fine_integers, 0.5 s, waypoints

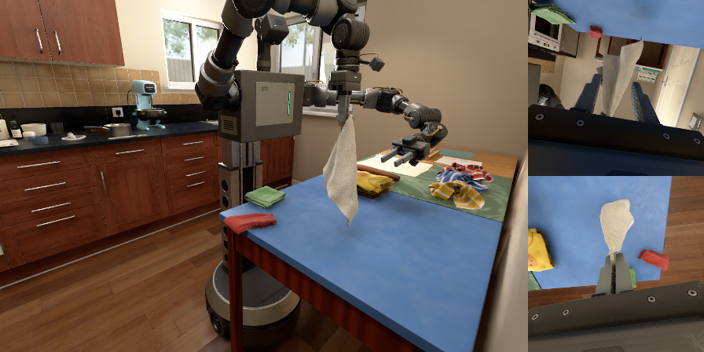R 511 -96 1197, 3 0 -100, 17 -98 0, 3. L 575 136 1044, -27 -89 -38, 96 -29 0, 44. Base. Camera 905 -738 1266, -71 62 -33, 66 75 2
51099,-9643,119678,31287,2738,505,281,57482,13609,104435,17377,12916,-11687,4372,0,0,0

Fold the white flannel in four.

51002,-9611,119686,31897,-2495,-872,8,57484,13587,104439,17378,12917,-11686,4372,3,-1,4
